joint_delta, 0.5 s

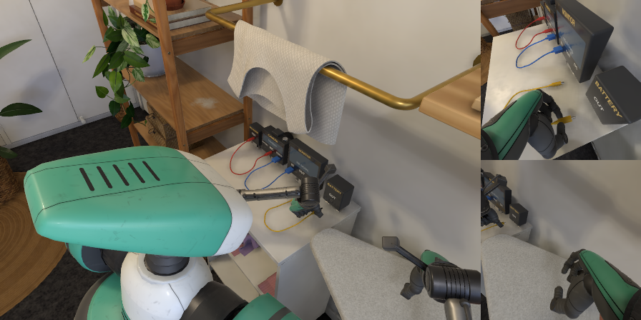R joints 100 102 -70 129 90 -68 33, 432 -343 202, 0 15 -99, 100 0 0, 15, tips 17 25 106, 17 68 108, 7 43 74, -10 40 66, -21 39 59. L joints 69 5 -59 80 24 -105 140, 603 -25 31, 32 -40 -86, -22 -91 34, 1, tips 15 -34 107, 19 -55 108, 6 -45 62, -10 -43 56, -22 -42 51. Torso joints 185. Base. Camera -75 -315 868, 56 51 -65, 66 -75 -2

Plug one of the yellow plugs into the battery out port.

R500500500500500500500499t500500500i499500500m500500499r500500500l501500500 L562428512332529510466499t500493498i501507496m500501501r500500500l501501501 B500500500
